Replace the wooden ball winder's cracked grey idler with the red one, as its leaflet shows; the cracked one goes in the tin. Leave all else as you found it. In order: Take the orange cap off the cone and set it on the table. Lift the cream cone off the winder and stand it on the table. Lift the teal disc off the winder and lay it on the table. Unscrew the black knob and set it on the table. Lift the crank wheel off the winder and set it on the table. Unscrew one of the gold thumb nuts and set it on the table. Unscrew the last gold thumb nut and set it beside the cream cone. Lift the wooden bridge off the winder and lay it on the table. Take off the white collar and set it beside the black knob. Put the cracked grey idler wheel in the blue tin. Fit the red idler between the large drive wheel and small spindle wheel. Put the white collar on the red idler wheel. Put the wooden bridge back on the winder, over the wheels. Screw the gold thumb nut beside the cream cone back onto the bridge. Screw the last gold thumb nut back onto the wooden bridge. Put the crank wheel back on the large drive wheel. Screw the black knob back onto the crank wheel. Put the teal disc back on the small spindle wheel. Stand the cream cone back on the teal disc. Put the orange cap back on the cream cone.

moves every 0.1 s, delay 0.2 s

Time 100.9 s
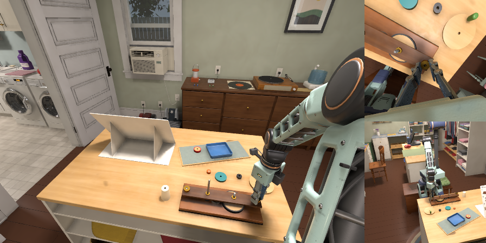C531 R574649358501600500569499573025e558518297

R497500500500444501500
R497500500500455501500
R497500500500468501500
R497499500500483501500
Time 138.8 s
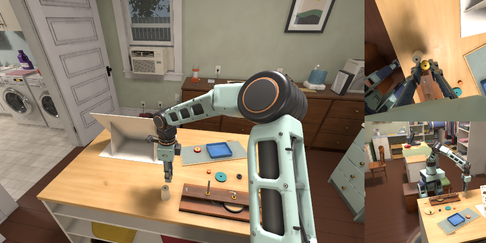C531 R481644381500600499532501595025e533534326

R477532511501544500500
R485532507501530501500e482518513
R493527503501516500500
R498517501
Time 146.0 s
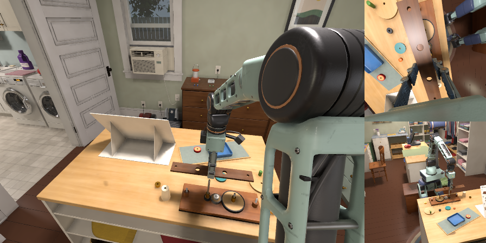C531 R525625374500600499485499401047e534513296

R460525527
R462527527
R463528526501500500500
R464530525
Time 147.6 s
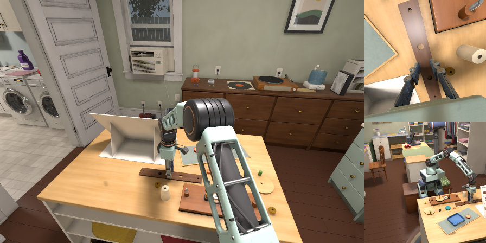C531 R483662403500600500485500401034e512547334

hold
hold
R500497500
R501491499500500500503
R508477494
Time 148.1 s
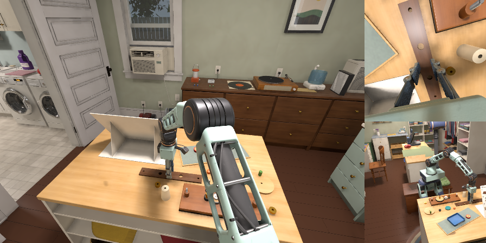C531 R483662402500600500485500401035e512547333

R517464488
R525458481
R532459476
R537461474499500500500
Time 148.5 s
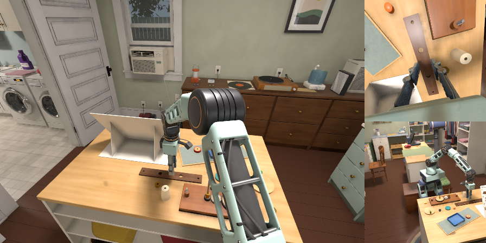C531 R488651399500600501485501401038e515540329

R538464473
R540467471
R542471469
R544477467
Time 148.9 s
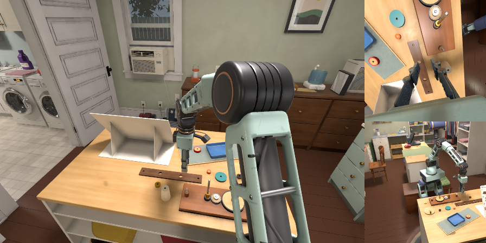C531 R506632385500600501485501401038e526521310

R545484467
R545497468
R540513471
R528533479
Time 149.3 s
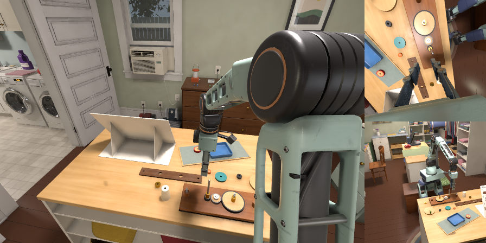C531 R523625373500600501485501401038e531514298

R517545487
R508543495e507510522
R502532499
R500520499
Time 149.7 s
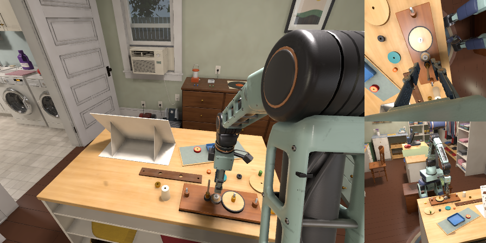C531 R535641365500600500485500401038e535513296

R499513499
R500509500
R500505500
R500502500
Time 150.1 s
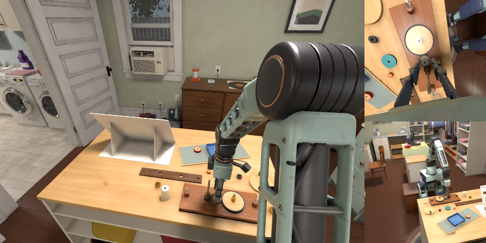C531 R535649365500600500485500401038e536517303

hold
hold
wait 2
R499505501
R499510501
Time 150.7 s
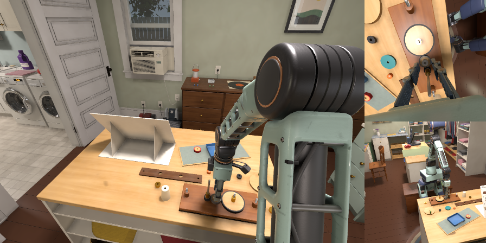C531 R535650365500600500485500401038e536517304

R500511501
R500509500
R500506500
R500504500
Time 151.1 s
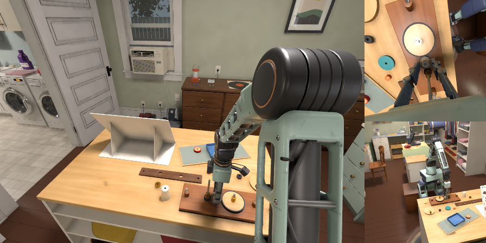C531 R534654365500600500485500401038e536519306

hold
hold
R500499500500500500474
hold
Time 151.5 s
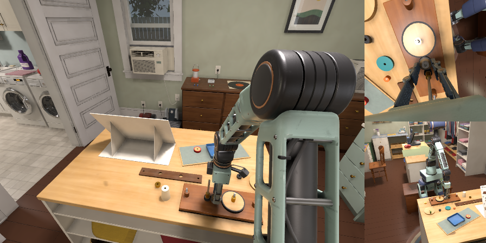C531 R534656365500600500485500401038e536519308

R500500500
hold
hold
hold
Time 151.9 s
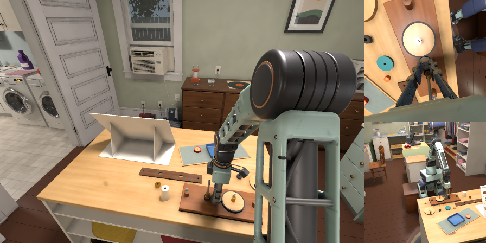C531 R534655365500600500485500401021e536519308

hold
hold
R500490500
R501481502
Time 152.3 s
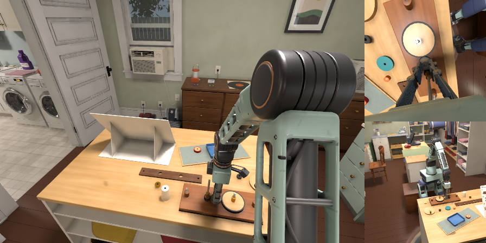C531 R534655365500600500485500401021e536519308

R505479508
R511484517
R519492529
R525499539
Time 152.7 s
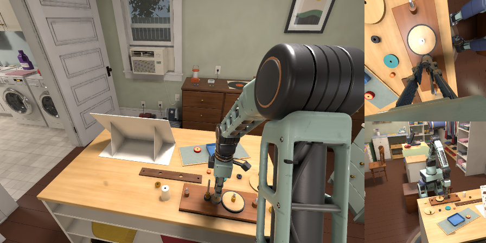C531 R536648368500600500485500401021e536517304

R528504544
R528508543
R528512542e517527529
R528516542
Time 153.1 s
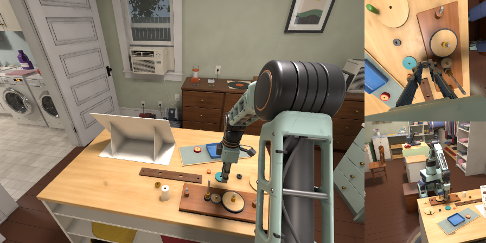C531 R548648387500600499485499401021e542527317

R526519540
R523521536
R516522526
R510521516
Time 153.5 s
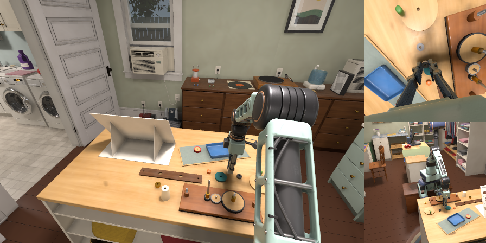C531 R558655402500600499485499401021e547538327

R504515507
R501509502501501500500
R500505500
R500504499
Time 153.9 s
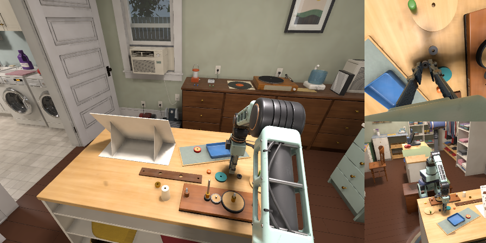C531 R562663409500600500484500401021e550548334

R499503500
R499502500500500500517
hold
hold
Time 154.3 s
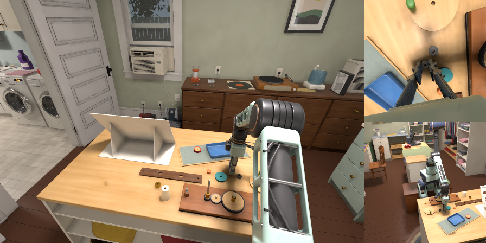C531 R562664409500600500484500401021e550549335

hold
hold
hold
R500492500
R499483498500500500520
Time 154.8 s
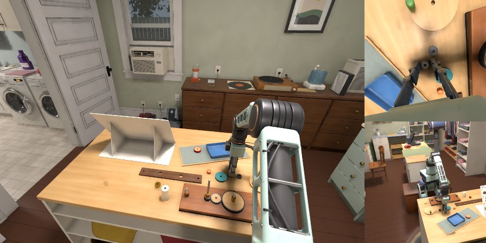C531 R562664409500600500484500401038e550549335

R493475489
R485471477
R477473464
R471478456
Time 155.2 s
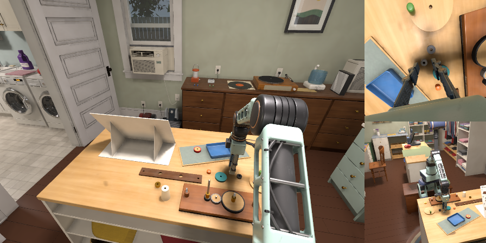C531 R561658406500600500484500401046e549544331

R468483451
R467487449e487468464
R467493449
R470499452
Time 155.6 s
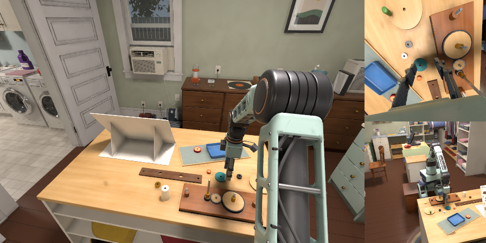C531 R549648388500600501484501401058e542527317

R476508463
R484514476
R492514489
R498509496
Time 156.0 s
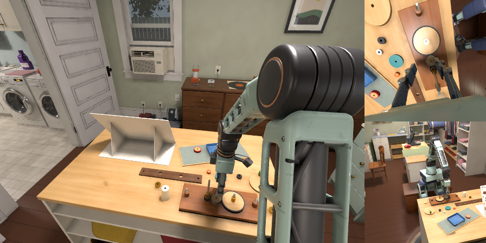C531 R536648367500600501484501401058e536517304

R500506499
R500504500
R500502501
hold
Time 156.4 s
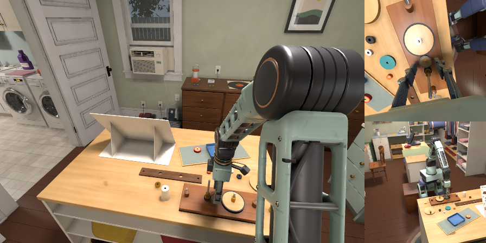C531 R534652365500600500484500401058e536518305

hold
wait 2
R500507500
R500514500
R500514500
